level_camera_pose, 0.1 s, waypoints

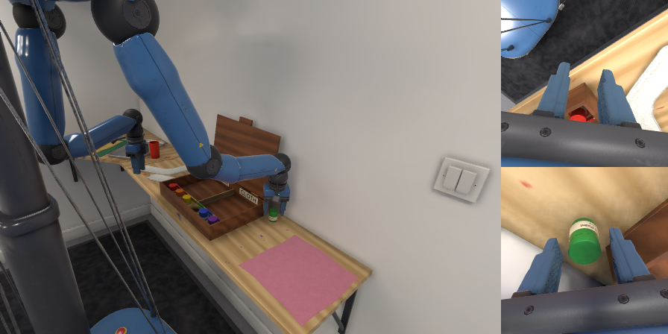R 120 586 901, -1 99 14, -100 0 -6, 55. L -458 501 1061, 0 100 0, 8 0 100, 34. Base. Camera 627, 2 40 91, 100 -5 0
R530647475499599514400500494055 L386625515500600500508500600034 B500500500

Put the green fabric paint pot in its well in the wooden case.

R530647475499599515400500494027 L385625515500600500507500600034
